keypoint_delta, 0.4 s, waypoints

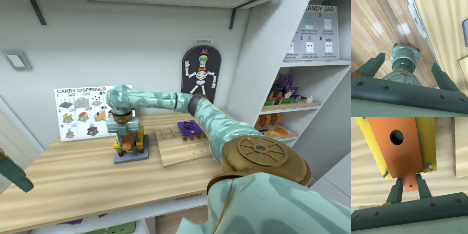R -210 364 373, -9 100 -3, 98 9 19, 31. L -280 194 54, 0 100 0, 51 0 86, 110. Base. Head -60 32. Camera 479, 0 53 85, 100 0 0

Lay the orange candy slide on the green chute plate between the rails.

R494503499522505504506498501 L500500500501499499501499499 B500500500
